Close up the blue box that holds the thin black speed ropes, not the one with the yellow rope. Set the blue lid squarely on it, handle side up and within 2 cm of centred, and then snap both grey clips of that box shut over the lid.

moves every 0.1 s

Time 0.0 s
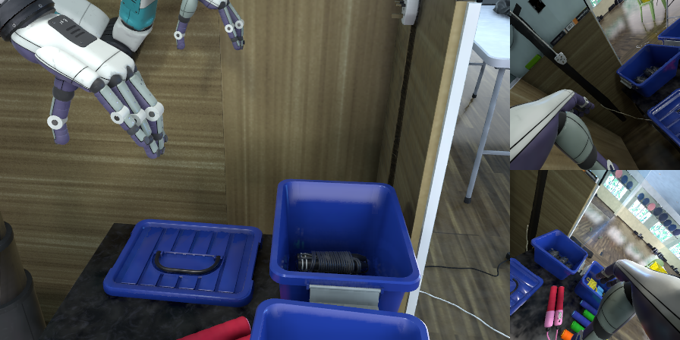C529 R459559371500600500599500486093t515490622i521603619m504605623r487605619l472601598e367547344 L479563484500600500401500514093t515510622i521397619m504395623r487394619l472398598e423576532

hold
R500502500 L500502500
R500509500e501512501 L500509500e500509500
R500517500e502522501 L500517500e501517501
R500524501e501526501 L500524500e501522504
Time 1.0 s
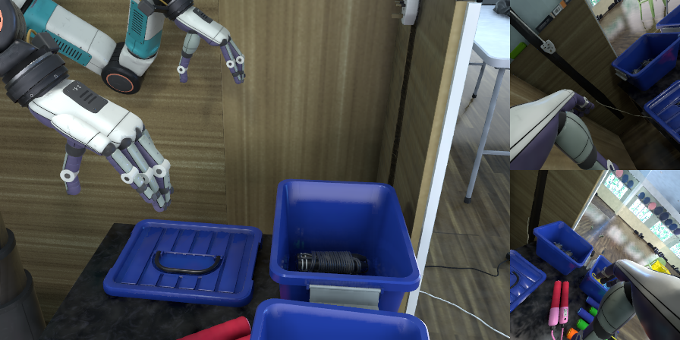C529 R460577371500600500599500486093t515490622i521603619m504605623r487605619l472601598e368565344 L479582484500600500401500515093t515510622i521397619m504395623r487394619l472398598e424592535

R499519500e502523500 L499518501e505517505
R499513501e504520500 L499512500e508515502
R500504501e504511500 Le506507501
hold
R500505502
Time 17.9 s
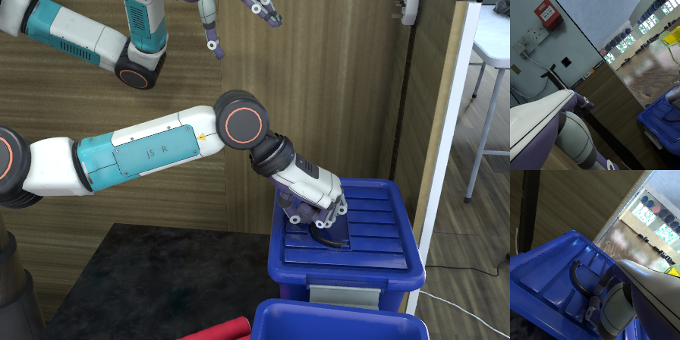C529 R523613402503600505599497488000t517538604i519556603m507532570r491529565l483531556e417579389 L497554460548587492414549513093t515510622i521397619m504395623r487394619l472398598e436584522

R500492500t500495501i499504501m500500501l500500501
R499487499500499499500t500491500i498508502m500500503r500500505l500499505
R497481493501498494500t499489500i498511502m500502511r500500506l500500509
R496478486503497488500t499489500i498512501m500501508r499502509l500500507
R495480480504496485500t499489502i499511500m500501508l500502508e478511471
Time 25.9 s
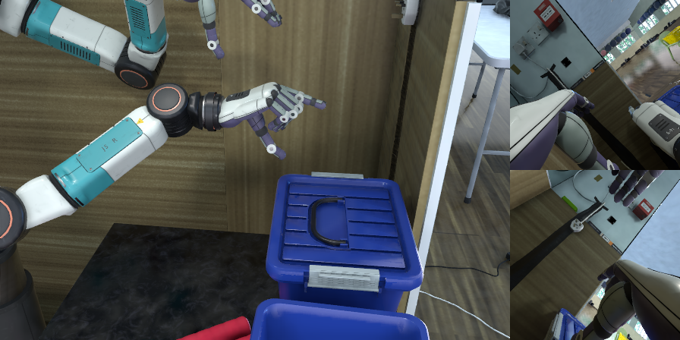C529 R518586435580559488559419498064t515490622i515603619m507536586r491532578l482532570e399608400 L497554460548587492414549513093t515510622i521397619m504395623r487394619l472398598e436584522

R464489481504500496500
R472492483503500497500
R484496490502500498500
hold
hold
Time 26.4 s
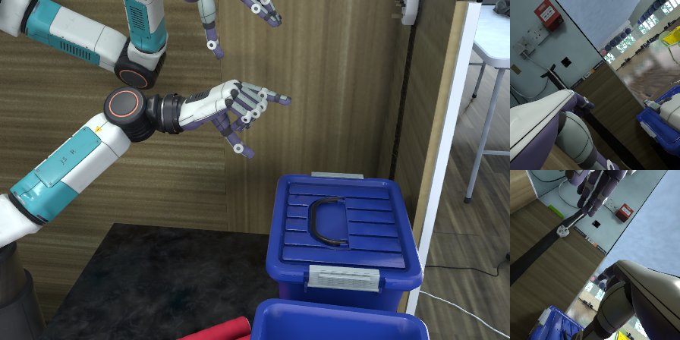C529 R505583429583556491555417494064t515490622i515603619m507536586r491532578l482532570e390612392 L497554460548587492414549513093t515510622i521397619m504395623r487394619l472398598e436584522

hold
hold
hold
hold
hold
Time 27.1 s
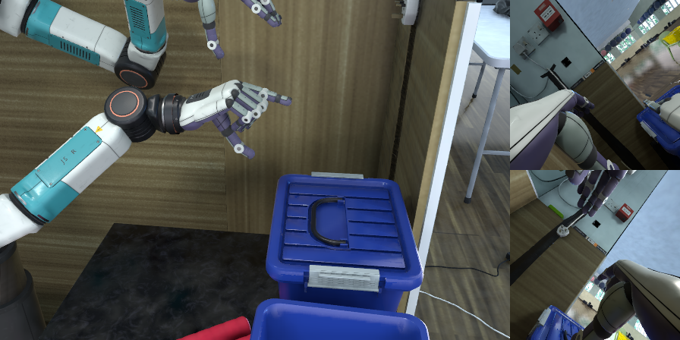C529 R505583429583556491555417494064t515490622i515603619m507536586r491532578l482532570e390612392 L497554460548587492414549513093t515510622i521397619m504395623r487394619l472398598e436584522

done
